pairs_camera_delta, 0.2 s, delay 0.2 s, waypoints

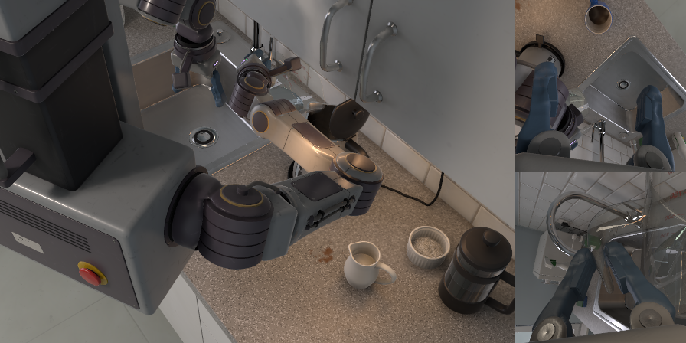R 9 -237 1264, 14 -55 83, 65 68 34, 9. L -103 -142 1061, 0 65 76, -90 -33 28, 72. Base. Camera 1152, 0 -65 -76

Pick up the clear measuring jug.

R: position x=+16 y=-2 z=-11 rotation rx=+2.2 ry=-4.9 rz=+4.1 grip=-9 | L: position x=+0 y=+0 z=+0 | base forward=+0 left=+0 turn_left=+0.0
